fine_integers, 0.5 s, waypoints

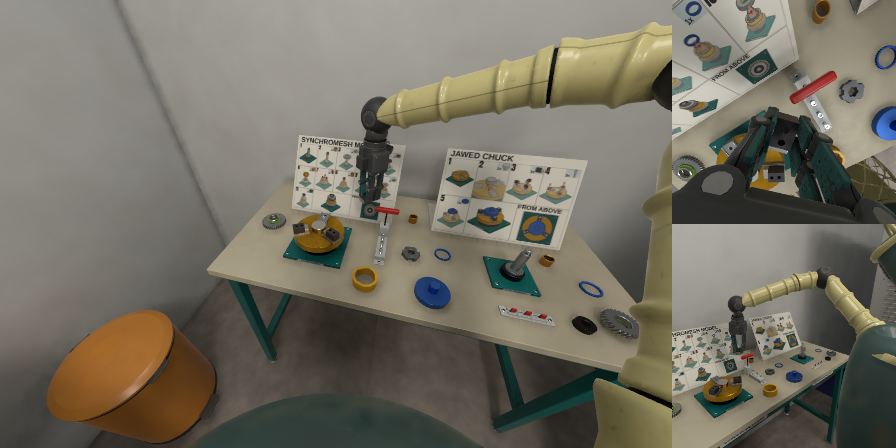R 758 -85 183, 0 -1 -100, -88 -48 0, 26. Base. Camera 136 2 567, 77 3 -64, 3 -100 0
75781,-8547,18253,26939,-16021,94,2577,0,0,0

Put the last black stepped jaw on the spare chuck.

76897,2689,17221,30560,-7273,-26,0,17,2,1
